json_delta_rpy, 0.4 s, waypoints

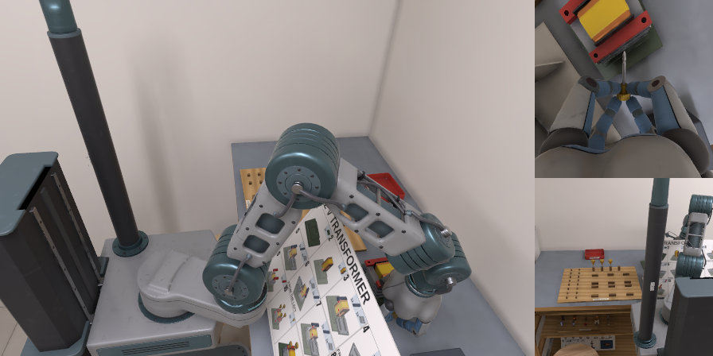R 546 -118 70, 6 23 -97, 26 -94 -21, 20, tips 0 -20 156, 19 0 157, 0 19 157, -19 0 157. Base. Camera 186 -508 764, 13 79 -60, 99 -15 2

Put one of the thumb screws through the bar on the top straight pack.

{"arm": {"position": {"x": 18.6, "y": 18.1, "z": 50.4}, "rotation": {"roll": -1.1, "pitch": 2.0, "yaw": -5.2}, "grip": 0.03, "thumb": {"thumb_x": 0.0, "thumb_y": 3.0, "thumb_z": -1.6}, "index": {"index_x": -6.0, "index_y": -2.0, "index_z": -2.8}, "middle": {"middle_x": 1.0, "middle_y": -4.0, "middle_z": -2.0}, "ring": {"ring_x": 4.1, "ring_y": -2.0, "ring_z": -2.3}}, "base": {"forward": 0.1, "left": 0.0, "turn_left": 0.0}}
